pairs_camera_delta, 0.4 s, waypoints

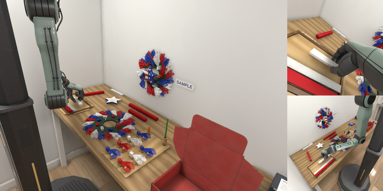R -515 32 1337, -4 89 45, 73 -28 63, 19, tips 20 38 148, 31 76 149, 8 76 149, -13 52 68. Camera 1479, 6 -91 -41

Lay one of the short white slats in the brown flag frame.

position x=-1 y=+28 z=+12 grip=-14 thumb thumb_x=+2 thumb_y=+19 thumb_z=-6 index index_x=-1 index_y=-9 index_z=-3 middle middle_x=-1 middle_y=-10 middle_z=-4 ring ring_x=+0 ring_y=+0 ring_z=+0
